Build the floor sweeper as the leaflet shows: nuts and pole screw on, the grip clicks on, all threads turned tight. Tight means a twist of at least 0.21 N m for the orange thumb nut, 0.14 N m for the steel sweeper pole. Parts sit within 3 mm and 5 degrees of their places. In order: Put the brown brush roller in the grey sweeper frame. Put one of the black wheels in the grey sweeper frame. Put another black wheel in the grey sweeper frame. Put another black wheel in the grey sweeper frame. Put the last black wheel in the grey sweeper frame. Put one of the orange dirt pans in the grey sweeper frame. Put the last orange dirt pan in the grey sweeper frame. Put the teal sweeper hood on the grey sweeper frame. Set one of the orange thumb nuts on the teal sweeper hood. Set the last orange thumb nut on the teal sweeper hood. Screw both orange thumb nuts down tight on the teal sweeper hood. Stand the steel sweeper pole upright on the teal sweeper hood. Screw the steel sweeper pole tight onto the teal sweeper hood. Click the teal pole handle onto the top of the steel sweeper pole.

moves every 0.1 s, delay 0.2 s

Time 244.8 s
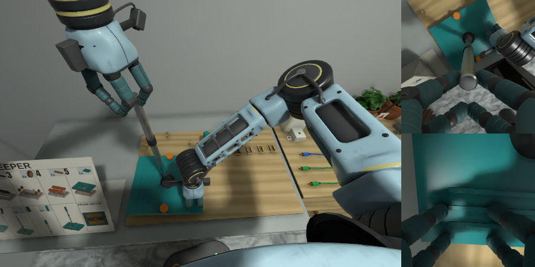C552 R495654297500600500491500600040t519472631i519528631m481528631r481472631e556557318 L467555307500600500589500454014t520515630i519485631m481494628r481506628e406519266

L501496499t499509501i500492500m500486503r500514503
Ri500501500 L501492499t499504500i500496500m500490502r500510502
L501488499m500494501r500507501
L501483500t500499500m500496501r500504501
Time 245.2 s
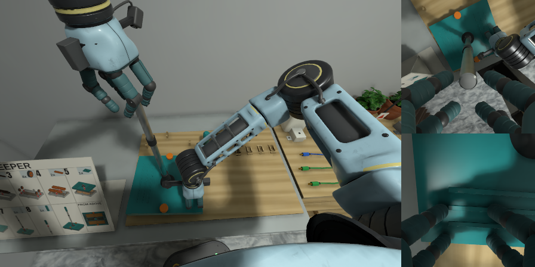C552 R495654297500600500491500600040t519472631i519528631m481528631r481472631e556557318 L468554306500600500591500459032t519525631i519476631m481482630r481518629e406519265

Rm500502500 L501482500
hold
L500494499m500499500
hold
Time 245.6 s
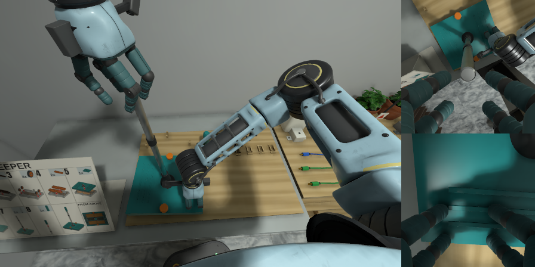C552 R495654297500600500491500600040t519472631i519528631m481528631r481472631e556557318 L468549307500600500591500460034t519525631i519475631m481476631r481524631e408517265

Rr500498500
Ri500499500
hold
Rr500498501
Rt499500500
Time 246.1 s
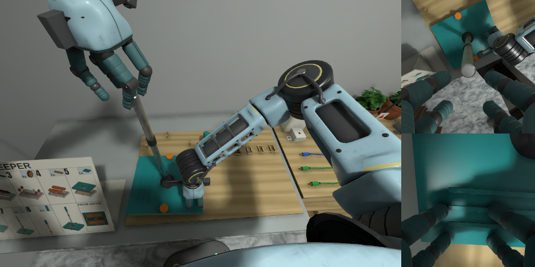C552 R495654297500600500491500600040t519472631i519528631m481528631r481472631e556557318 L468548306500600500591500459034t519525631i519475631m481475631r481525631e408517265

Rm500502501
L501501500
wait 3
R501498499t500496501i500504501m500506501r500494501 L492494504e499494495
R502492500500501501500t501489501i500511501m500513501r500487501 L483489511e498491491
R506483505500506501500t501490500i500510500m500514500r500486500 L471487519e496492491
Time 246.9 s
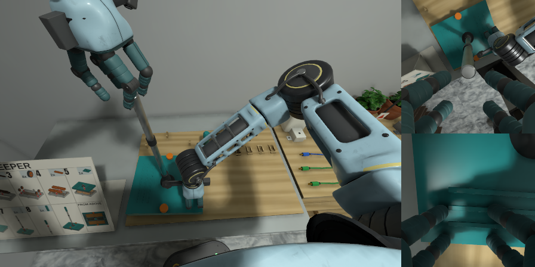C552 R495654297500600500491500600040t518472631i519528631m481528631r481472631e556557318 L468548307500600500591500459034t519525631i519475631m481475631r481525631e408517265

R513476512500513500500t500494499i500507499m500506499r500493499 L462489524e496493491
R525477524500521500500t500499499i500502499m500500499r500500499 L454492529e495497494
R535481536500526500500 L449493532e496501498
R542485548500529500500 L448496534e500500500
